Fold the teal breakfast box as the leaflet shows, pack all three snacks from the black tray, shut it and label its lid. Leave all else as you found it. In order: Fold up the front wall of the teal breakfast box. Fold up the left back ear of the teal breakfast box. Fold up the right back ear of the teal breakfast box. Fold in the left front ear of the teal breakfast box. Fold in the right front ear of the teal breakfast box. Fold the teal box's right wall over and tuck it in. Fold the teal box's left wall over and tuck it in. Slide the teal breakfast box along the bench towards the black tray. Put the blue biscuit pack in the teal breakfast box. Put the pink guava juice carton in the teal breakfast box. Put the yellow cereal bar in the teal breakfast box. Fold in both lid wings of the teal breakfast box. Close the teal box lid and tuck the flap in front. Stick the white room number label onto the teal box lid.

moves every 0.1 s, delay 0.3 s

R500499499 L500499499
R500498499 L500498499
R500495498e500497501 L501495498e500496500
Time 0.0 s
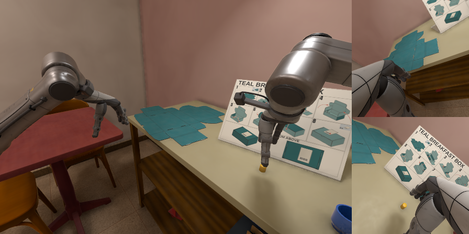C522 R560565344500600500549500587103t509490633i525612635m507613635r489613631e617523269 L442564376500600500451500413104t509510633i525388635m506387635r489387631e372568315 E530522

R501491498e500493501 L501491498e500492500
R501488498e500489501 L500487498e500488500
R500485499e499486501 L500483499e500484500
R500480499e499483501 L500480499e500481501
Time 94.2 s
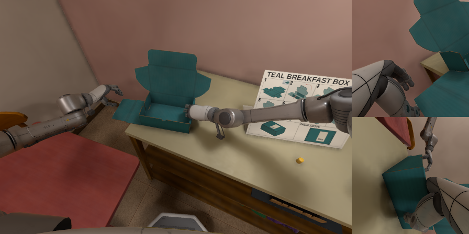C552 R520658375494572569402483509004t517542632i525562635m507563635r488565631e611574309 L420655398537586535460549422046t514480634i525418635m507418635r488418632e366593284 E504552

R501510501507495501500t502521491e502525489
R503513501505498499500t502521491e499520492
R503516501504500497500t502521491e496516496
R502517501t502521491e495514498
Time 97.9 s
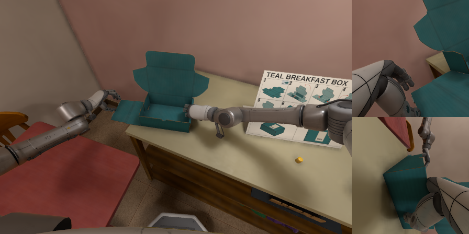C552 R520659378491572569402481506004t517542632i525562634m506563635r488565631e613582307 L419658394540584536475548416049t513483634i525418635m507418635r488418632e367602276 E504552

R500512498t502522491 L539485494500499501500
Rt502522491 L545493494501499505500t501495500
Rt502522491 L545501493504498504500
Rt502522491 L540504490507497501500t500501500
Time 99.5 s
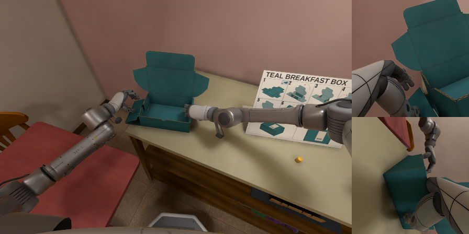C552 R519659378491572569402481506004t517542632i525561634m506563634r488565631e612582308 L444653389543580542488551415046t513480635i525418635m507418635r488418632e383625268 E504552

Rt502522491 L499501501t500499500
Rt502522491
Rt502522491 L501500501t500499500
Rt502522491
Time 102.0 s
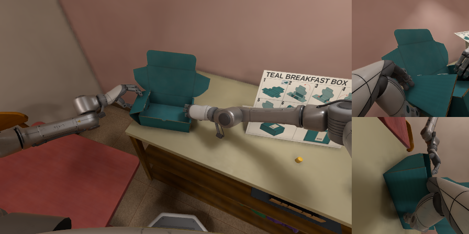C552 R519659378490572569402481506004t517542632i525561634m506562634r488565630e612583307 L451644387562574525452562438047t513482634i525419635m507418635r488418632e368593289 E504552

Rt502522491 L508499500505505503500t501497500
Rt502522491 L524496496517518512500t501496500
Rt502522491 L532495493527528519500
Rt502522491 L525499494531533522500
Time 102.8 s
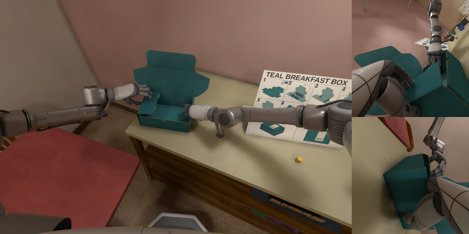C552 R519659378490572569402481506004t517542632i525561634m506562634r488565630e612583307 L461643385552579533418557493045t514480634i525419635m507418635r488418632e372584301 E504552

Rt502522491 L503516506513499512500t500494499i500505499m500502499r500503500
Rt502522491 L502517506510495508500t500495500i500505499m500502500r500503500
Rt502522491 L500516506509496504500t499496500i500504499m500502500
Rt502522491 L499515505508498501500t499495499i500504499m500502500r500502500
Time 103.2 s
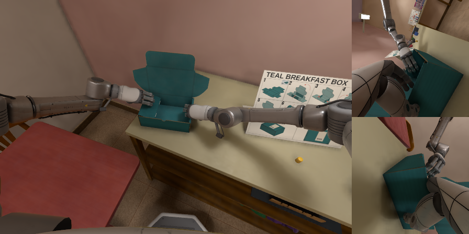C552 R519659378491572569402481506004t517542632i525561634m506563634r488565630e612582307 L462648385542578546410528534037t514475634i525422636m507421635r488424632e377578309 E504552

Rt502522491 L498512504507499499500t499494499i500505500m500503500r500502500
Rt502522491 L497510503506500499500t499493498m500503499r500502500
Rt502522491 L497508503505500500500t499493499i500505500m500503500r500502500
Rt502522491 L497506503503500500500t498493498i500508498m500504499r500502500
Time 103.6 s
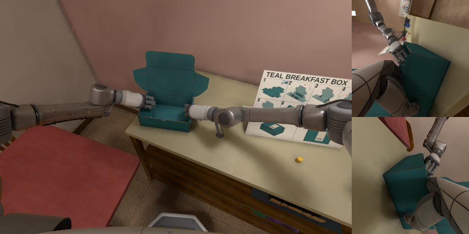C552 R519659378491572569402481506004t517542632i525561634m506563634r488565631e612583307 L462653388536574557408520533032t515472634i524425635m506423635r488427631e377583306 E504552

Rt502522491 L497505502502500500500t498494499i499510498r500502500
Rt502522491 Lt498494498i499512497m500503499r500502500
Rt502522491 Lt498493499i499512497m500502500
Rt502522491 Lt497492498i499513497m500502500r500501500
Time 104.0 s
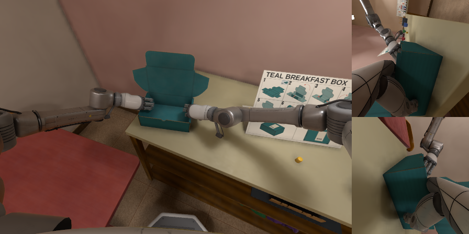C552 R519659378491572569402481507004t517542632i525561634m506563634r488565631e612583307 L460656389537569562408518535023t516466632i525425635m506427634r489429631e377588304 E504552

Rt502522491 Lt497491498i499513497m500502500r500501500
Rt502522491 Lt497489497i499515496m500504499r500502500
Rt502522491 Lt497488496i499515496
Rt502522491 Lt497486496i499516496m500504499
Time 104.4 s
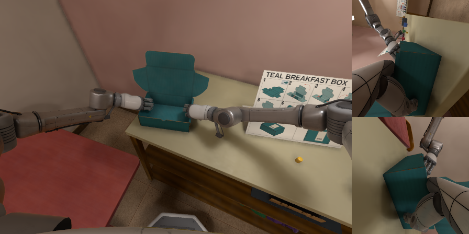C552 R519659379491572569402481507004t517542632i525561634m506563634r488565631e612583307 L460656389537568563408518535020t516465633i524427635m506430634r489431631e377589303 E504552

Rt502522491 Lt497485495i499516495m500504499r500501500
Rt502522491 Lt497484495i499517495m500504499
Rt502522491 Lt497483495i498517495m500505499r500501500
Rt502522491 Lt497483494
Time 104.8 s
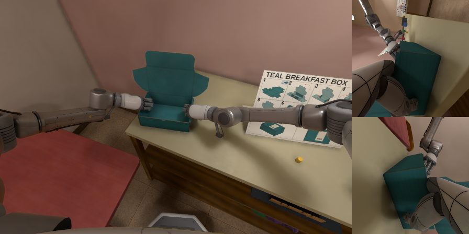C552 R519659379491572569402481507004t517542632i525561634m506563634r488565631e612583307 L460656389537568563408518535018t516464633i525428635m507431634r489433631e377589303 E504552

Rt502522491 Lt496483494i498517495r500501500
Rt502522491 L500502501t496483494m499505498r500502500
Rt502522491 L500504502t496481493i498518494m499506498
Rt502522491 L500507503t496480493i497518494
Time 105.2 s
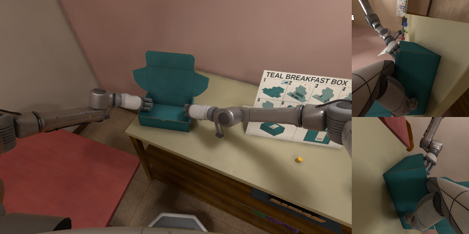C552 R519659379491572569402481507004t517542632i525561634m506563634r488565631e612583307 L460656389537568563408518535016t516463633i525430635m507432634r489434631e377589303 E504552

Rt502522491 L500509503t496480493m500506498
Rt502522491 L500510503499499500500t496481493
Rt502522491 L500511502t495481493m500506498r500501500
Rt502522491 L500512502t495481493
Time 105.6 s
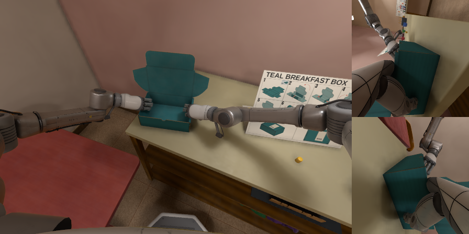C552 R519659379491572569402481507004t517542632i525561634m506563634r488565631e612583307 L460657389537568563408518535013t517462632i525432635m506434634r489435631e377590304 E504552

Rt502522491 L500512502t502478492i499513496m500504499
Rt502522491 L500512502t502478491r500501500
Rt502522491 L500512501t502478491
Rt502522491 Lt502479492
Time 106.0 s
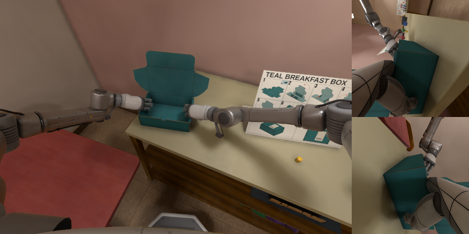C552 R519660379491572569402481507004t517542632i525561634m506563634r488565631e612583308 L460658390536569563408518534009t517461632i524436634m506436633r489436632e378590305 E504552

Rt502522491 L500513501t502480492
Rt502522491 L500514501502500500500t502480492
Rt502522491 L500516500t502480492r500505498
Rt502522491 L501518500502500501500t502479492i498511497m500504499
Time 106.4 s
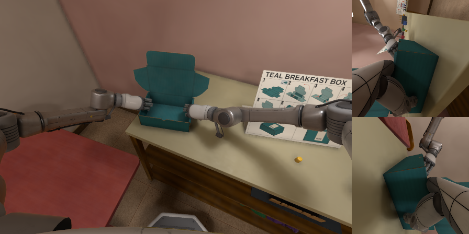C552 R519660379491572569402481507004t517542632i525561634m506563634r488565631e612583308 L460658390535570562407518533005t517459632i525438634m506437633r489436632e378590305 E504552

Rt502522491 L501520501503499502500t502479492
Rt502522491 L501522501t502479492i498511496
Rt502522491 L501522501503500501500t502479491
Rt502522491 Lt502479491
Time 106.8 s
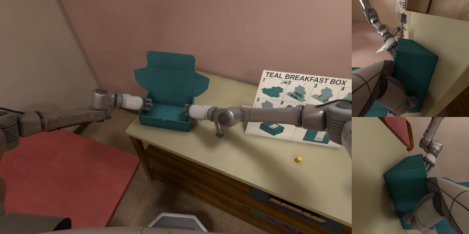C552 R520660379491572569402481507004t517542632i525561634m506562634r488565631e612583308 L460659391533571563406516531004t517459632i525439634m506437633r488437631e378589306 E504552

Rt502522491 Lt502479491
Rt502522491 Lt502479492
Rt502522491 Lt502479492
Rt502522491 Lt502479492 E492498
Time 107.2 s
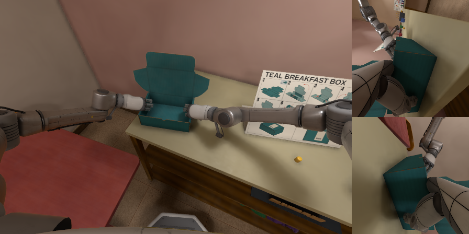C552 R520660379491572569402481507004t517541632i525561634m506562634r488565630e611583309 L460660391531572562406515530004t517459632i524439634m506438633r488437631e378589306 E504552

Rt502522491 Lt502479491 E471494
Rt502522491 Lt502479491 E440487
Rt502522491 Lt502479491 E408480
Rt502522491 Lt502479491 E379474
Rt502522491 Lt502479491 E359470
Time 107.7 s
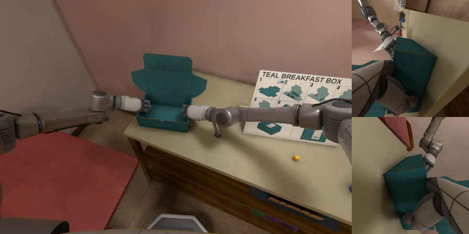C552 R514660380489572568402481504004t517541632i525561634m506562634r488565630e609583312 L454660389529572563405515526004t517459632i524439634m506438633r488437631e375589302 E502552

Rt502522491 Lt502479491 E348468
Rt502522491 L499519501t502479491 E348468
Rt502522491 Lt502479491 E358470
Rt502522491 Lt502479491 E378475
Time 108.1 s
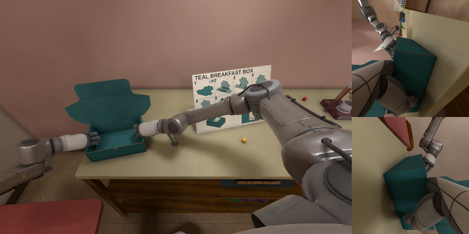C547 R457661374464572559408481467004t517541632i525561634m506562634r488565630e570585346 L398661360503572570402515489004t517459632i524439634m506438634r488437631e357591250 E480547

Rt502522491 Lt502479491 E407481
Rt502522491 Lt502479491 E442488
Rt502522491 Lt502479491
Rt502522491 Lt502479491
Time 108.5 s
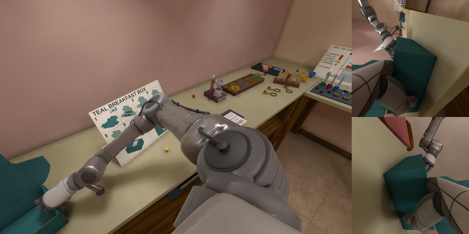C538 R372665310434572522451481415004t517541632i525561634m506562634r488565630e476588363 L336665261457572555433515428004t517459632i524439634m506438634r488437631e377594151 E440538

Rt502522491 Lt502479491
Rt502522491 Lt502479491
Rt502522491 Lt502479491
Rt502522491 Lt502479491
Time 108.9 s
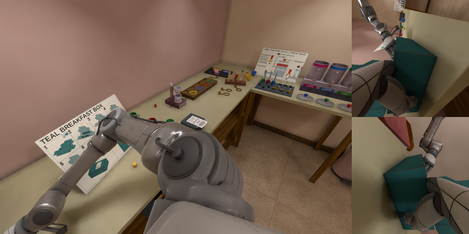C536 R358666284431572508469481407004t517541632i525561634m506562634r488565630e449589356 L333666228447572545448515416004t517459632i524439634m506438634r488437631e394595128 E428536

Rt502522491 Lt502479491 E501500
Rt502522491 Lt502479491 E513503
Rt502522491 Lt502479491 E540508
Rt502522491 Lt502479491 E574515
Rt502522491 Lt502479491 E605521
Rt502522491 Lt502479491 E625525
Rt502522491 Lt502479491 E630526
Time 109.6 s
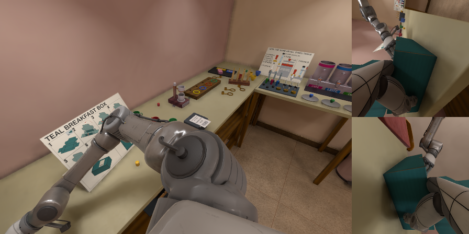C537 R361665291432572512465481408004t517541632i525561634m506562634r488565630e456589358 L333665237449572548444515418004t517459632i524439634m506438634r488437631e390595134 E431537

Rt502522491 Lt502479491 E619524
Rt502522491 Lt502479491 E593518
Rt502522491 Lt502479492 E557511
Rt502522491 Lt502479492
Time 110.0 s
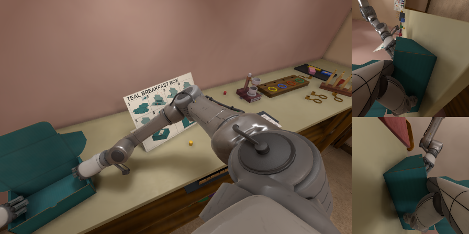C542 R407663348445572542426481436004t517541632i525561634m506562634r488565630e523587363 L357663314478572566412515454004t517459632i524439634m506438634r488437631e359592197 E459542

Rt502522491 Lt502479491
Rt502522491 Lt502479491
Rt502522491 Lt502479491
Rt502522491 Lt502479491
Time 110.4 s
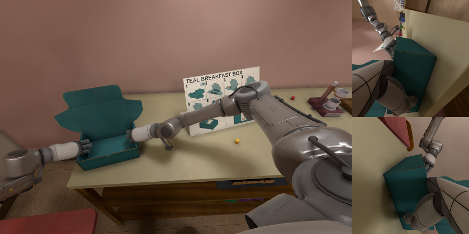C546 R450662372461572557409481462004t517541632i525561634m506562634r488565630e564585350 L391662355500572570402515484004t517459632i524439634m506438634r488437631e356591243 E477546

Rt502522491 Lt502479491
Rt502522491 Lt502479491
R500513498t502523490i498487495 L500517501t502477490m500504498
R501506498502499500500t502524489 L500508501502500501500t502476490i498512495
R502497498502500501500t502525489m500493497 L501497501500500500500t502476490
R504486497t502524489i497486494 L503484500t502477490m500505498
